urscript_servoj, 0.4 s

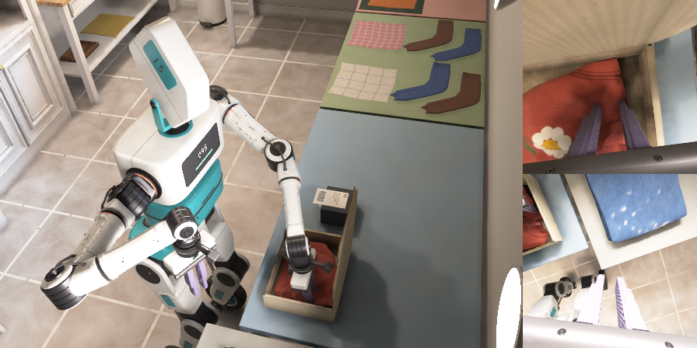R joints 132 81 -108 131 -70 103 71, 300 -329 277, 0 0 -100, -34 -94 0, 20. L joints 82 -18 -110 43 -91 75 -108, 520 -82 25, 11 11 -99, 15 -98 -9, 31. Torso joints 376. Base. Camera 868 -948 1452, -35 63 -69, 90 43 -7
servoj([2.3054, 1.4116, -1.8918, 2.2852, -1.2166, 1.8023, 1.2444]) # right
rq_move(215) # right
servoj([1.4226, -0.3055, -1.9254, 0.7526, -1.5929, 1.3044, -1.8895]) # left
rq_move(193) # left
set_torso([0.376])
set_base([0.000, 0.000, 0.0000])

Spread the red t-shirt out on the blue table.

servoj([2.3050, 1.4105, -1.8920, 2.2836, -1.2165, 1.8021, 1.2439]) # right
servoj([1.4187, -0.3041, -1.9288, 0.7537, -1.5952, 1.3012, -1.8890]) # left
rq_move(201) # left
set_base([0.000, 0.000, 0.0001])
